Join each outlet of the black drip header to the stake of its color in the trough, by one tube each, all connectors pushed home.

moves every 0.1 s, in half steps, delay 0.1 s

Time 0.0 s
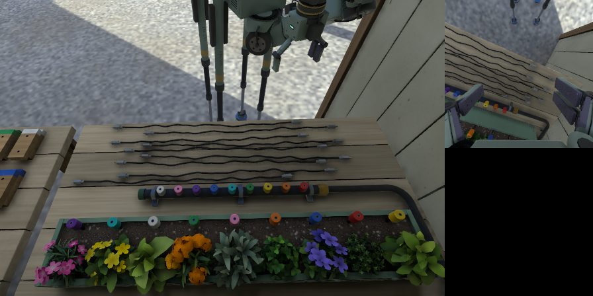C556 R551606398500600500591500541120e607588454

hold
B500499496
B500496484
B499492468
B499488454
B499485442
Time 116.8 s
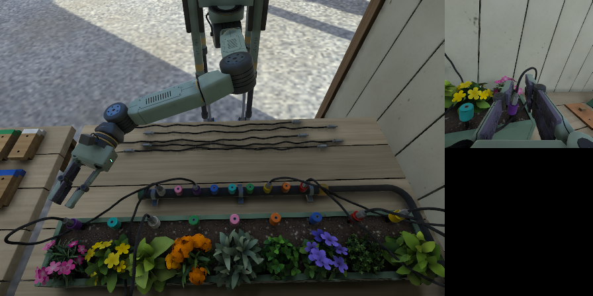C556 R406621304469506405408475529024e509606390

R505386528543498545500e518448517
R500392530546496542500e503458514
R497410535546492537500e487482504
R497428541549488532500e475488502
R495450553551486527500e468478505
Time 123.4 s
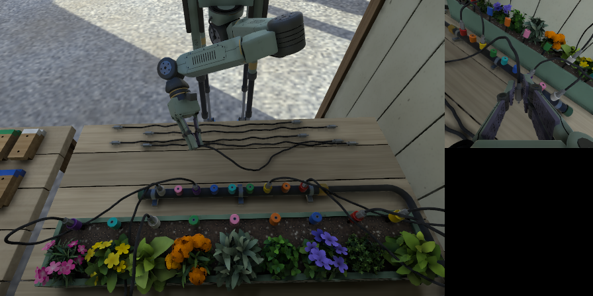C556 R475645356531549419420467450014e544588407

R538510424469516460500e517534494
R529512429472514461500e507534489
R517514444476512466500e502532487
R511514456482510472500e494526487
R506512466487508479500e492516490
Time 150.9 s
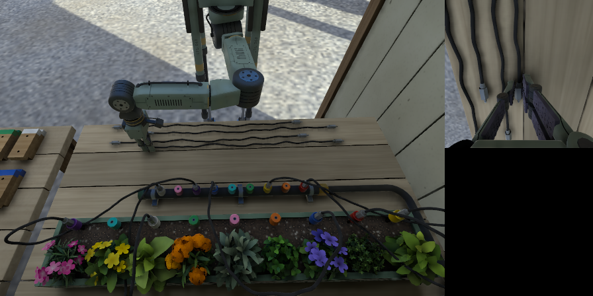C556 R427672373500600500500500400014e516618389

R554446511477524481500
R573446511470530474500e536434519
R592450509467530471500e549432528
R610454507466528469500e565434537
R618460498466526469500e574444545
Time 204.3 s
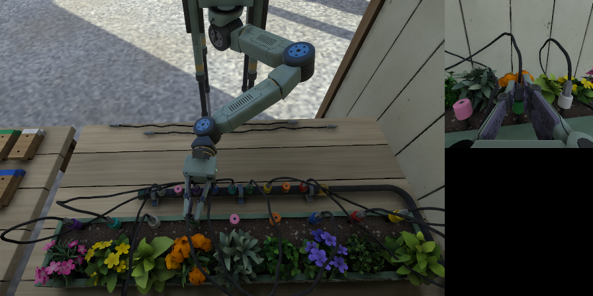C556 R479635297489502401401500511012e557612408

R500500500500500500500
hold
hold
hold
R500500500500500500512
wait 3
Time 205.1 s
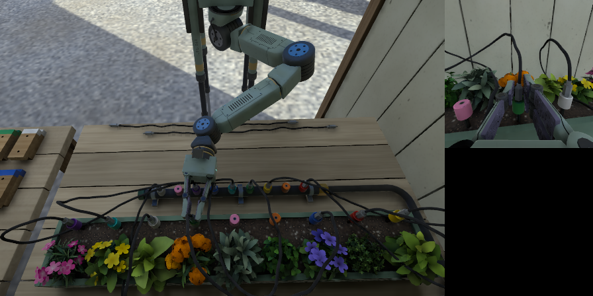C556 R479634297489502401401500511020e557611408

hold
R501490510496500501500
R504474524495500504500
R507454540499500515500
R507436552501500529500
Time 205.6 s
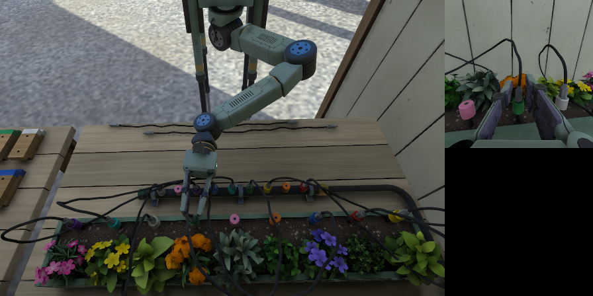C556 R479631300489500401401498511024e558611410

R507412563506498542500
R507396565509498552500
R506386568514498554500e525466538
R501390565518498553500e518458534
R496396569522496554500
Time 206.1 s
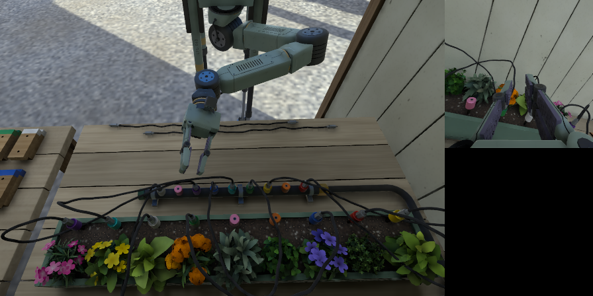C556 R481605317490504401410456507024e567605419

R490410571529496554500
R484432577534494550500
R479458581538492544500
R470484586541490541500e479466494
R464504593544488538500
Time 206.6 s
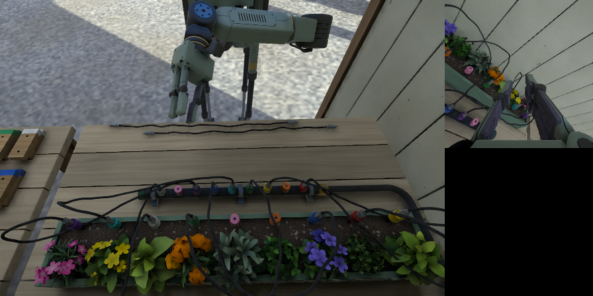C556 R477587338489528405439422484024e567596424

R457526599544486531500
R453548598547484526500
R449564598548482524500e456476470
R447574594549482519500e454478469
R444584591550480517500e450484464
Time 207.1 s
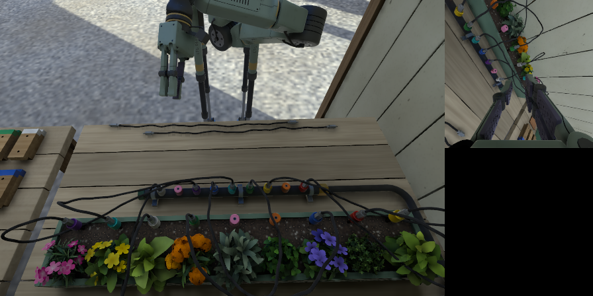C556 R466598363489561422465424445024e559589418

R442592585549480513500
R438598580547480509500
R438596572547482507500
R435598564550482504500e431514452
R433598552549482502500e427520453
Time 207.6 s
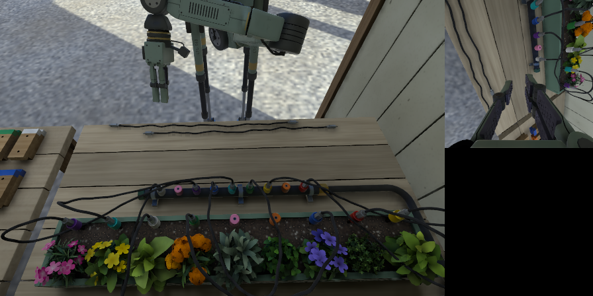C556 R450623385493588453485452413024e543588407

R433592540547480501500e425530454
R437578526544482500500e431538458
R443564513540486499500
R450552502533490497500
R460538495523492499500
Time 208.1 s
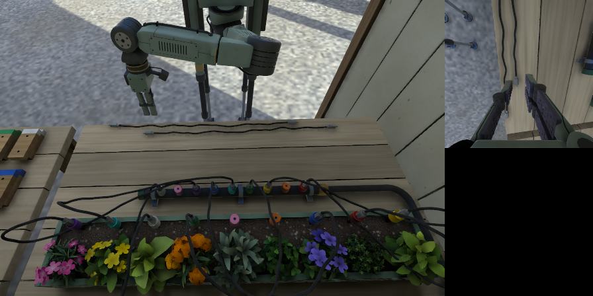C556 R433644392499600491500491400024e524596395

R468528492515496499500
R478516493506498500500
R488508496
R495504497
R497502499
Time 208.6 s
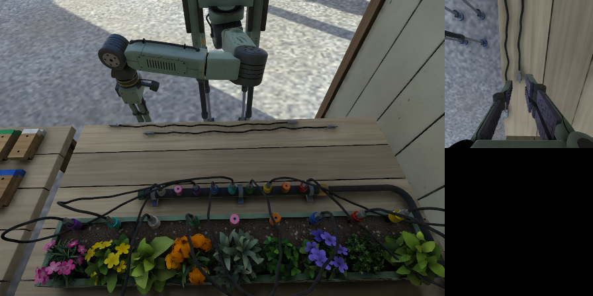C556 R427650391500600501503501400024e516602392

hold
hold
R500504500
R499526498
R499552498e501518496
R499570498500502500500e504526494
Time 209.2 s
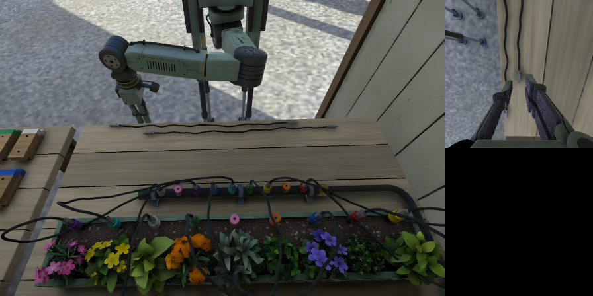C556 R426652391500600500503500400024e516603391

R498576501e502534493
R498568501e500534494
R500554500e501526496
R500538500
R500526500
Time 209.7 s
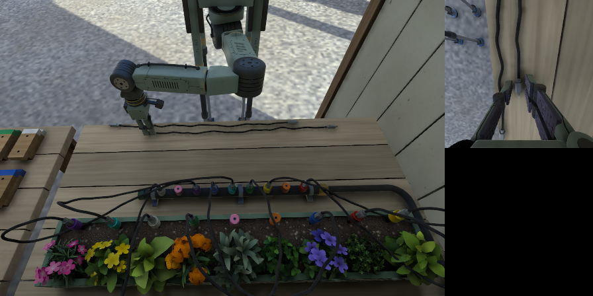C556 R426670390500600500502500400024e516611390

R500516500
R500508500
hold
hold
R500500500
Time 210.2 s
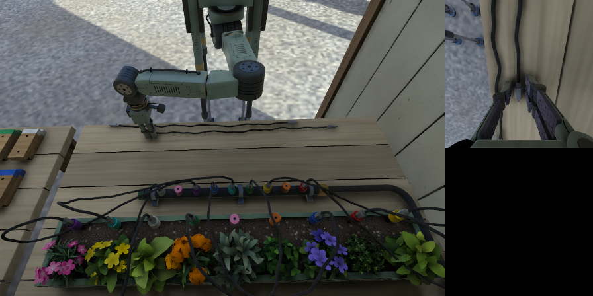C556 R426674390500600500502500400024e516613389

hold
R500500500500500500476
hold
hold
hold
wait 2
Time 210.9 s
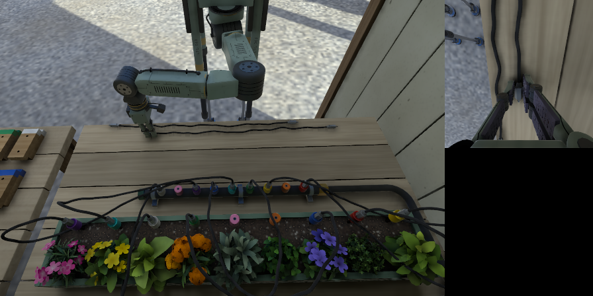C556 R426674390500600500502500400015e516613389

hold
hold
R502498499
R503482497497502499500
R504464494492506496500
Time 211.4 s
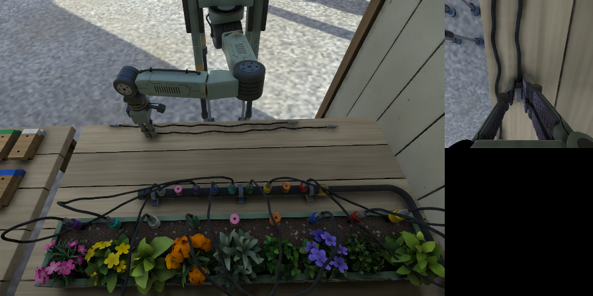C556 R426673390500600500502500400014e517613390

R507454489484512489500
R511454484475518483500
R518456477467526477500e477434512
R522462471464530474500e478434516
R530462463463532472500e485440518
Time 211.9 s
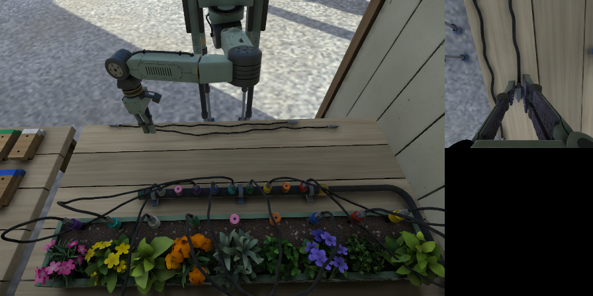C556 R429663387510598482487483402014e513602391

R537462454464534470500e500446519
R541464446466532469500e506452519
R543468441466532469500e513460519
R546474436468532467500e522484509
R547478433468530467500e523494507
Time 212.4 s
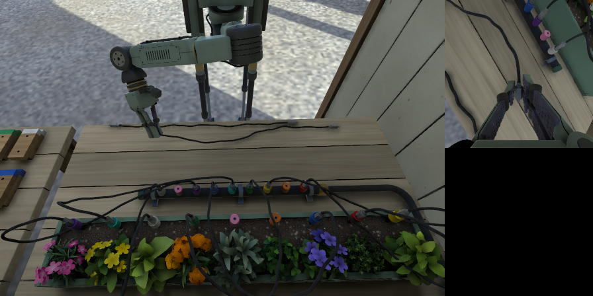C556 R439653374524581447451462421014e513588396

R546484430468530467500e528504503
R546484430467530465500e529504505
R545488426468528460500e526510502
R540490425468526460500e525512500
R536494426468524460500e525520498
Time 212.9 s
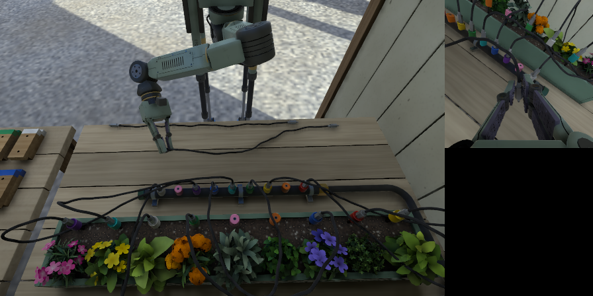C556 R452648352527549417418467453014e520589397

R533498430468522462500e518518498
R526504434468518462500e510526492
R520506440471514463500e503522490
R512510449475512469500e501528489
R507510459478508474500e498532488
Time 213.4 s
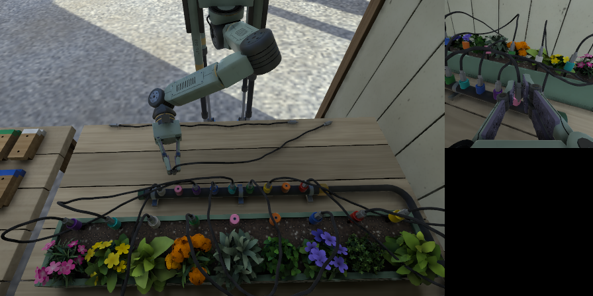C556 R460648335523514404404489475014e524594396

R505512471485506480500e492524490
R502510476489504485500
R502508482
R501506491497500499500
R501502496
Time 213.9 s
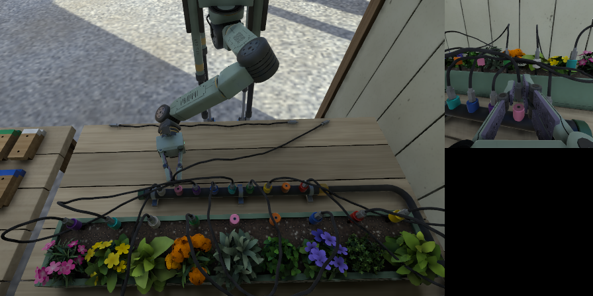C556 R461651328521500402402500479014e523599394

hold
hold
hold
hold
hold
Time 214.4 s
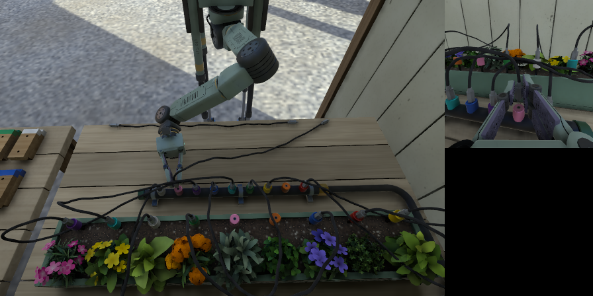C556 R461651327521500402402500479014e522600394

hold
R500506500
R500512500
R500516500
R500520500
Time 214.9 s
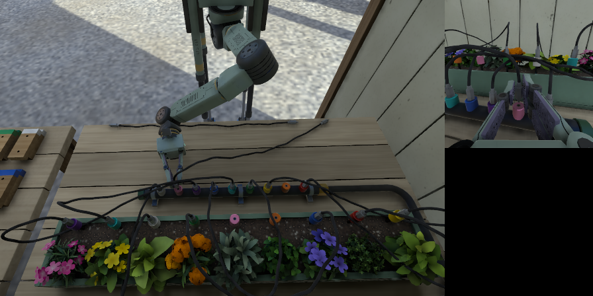C556 R461652328521500402402500479014e522600393

R502522499
R502524499
R501528497
R501534497
R501540497
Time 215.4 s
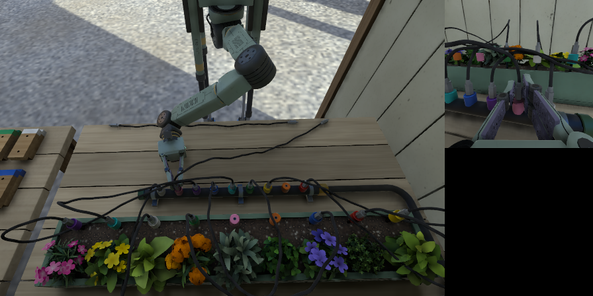C556 R461656328521497402402499479014e521604392

R501546497
R501542497
R501536497
R501528497
R501516497
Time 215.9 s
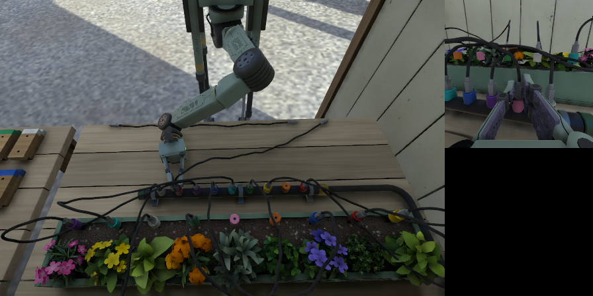C556 R461657328521495402402499479014e520607391

R501506497
R501496497
R501494497
hold
hold
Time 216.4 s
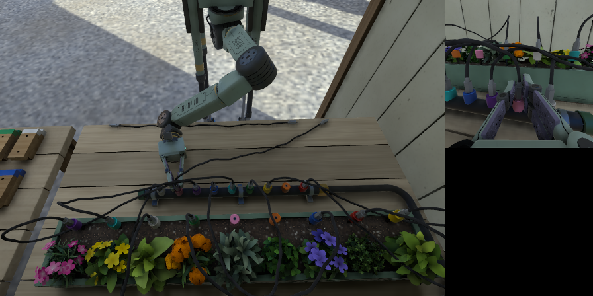C556 R461657327521500402402500479014e522604392

hold
hold
R500500500500500500500
hold
hold
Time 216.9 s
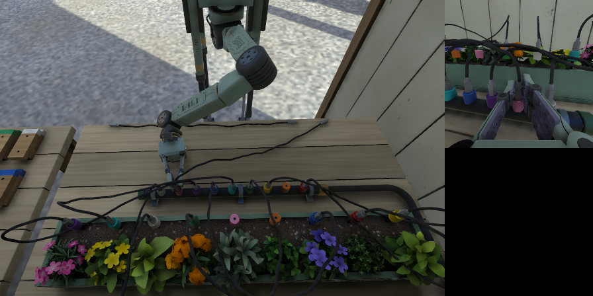C556 R461657327521500402402500479014e522604392

hold
hold
hold
hold
hold
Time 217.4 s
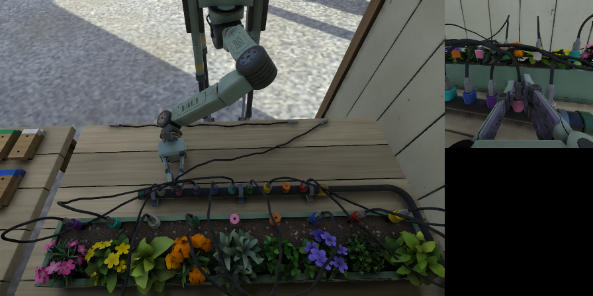C556 R461657327521500402402500479014e522604392

R500500500500500500510
hold
hold
hold
hold
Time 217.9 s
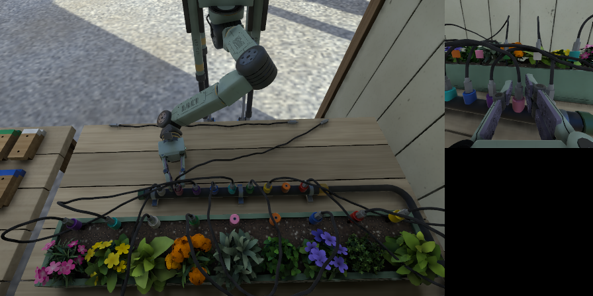C556 R461657327521500402402500479024e522604392

R499498509
R498494520501502502500
R497490528504514507500
R498490532509528514500e566476526
R504490537510540518500e607490542
